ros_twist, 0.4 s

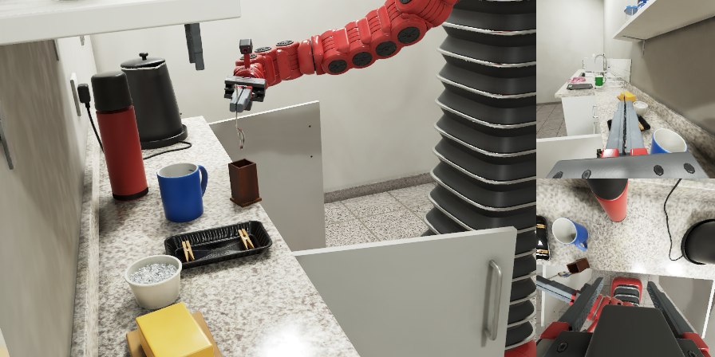R 685 70 258, 0 0 -100, 0 -100 0, 80. L 648 275 201, 36 93 -3, 92 -35 16, 2. Camera 844 1270 472, -22 -90 -38, -96 27 -8

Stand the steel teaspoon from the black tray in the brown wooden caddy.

right_twist: {linear: {x: 0.000, y: 0.000, z: 0.000}, angular: {x: 0.00, y: 0.00, z: 0.00}}
right_gripper: {position: 0.080}
left_twist: {linear: {x: 0.004, y: -0.001, z: -0.051}, angular: {x: 0.00, y: 0.00, z: 0.00}}
left_gripper: {position: 0.000}
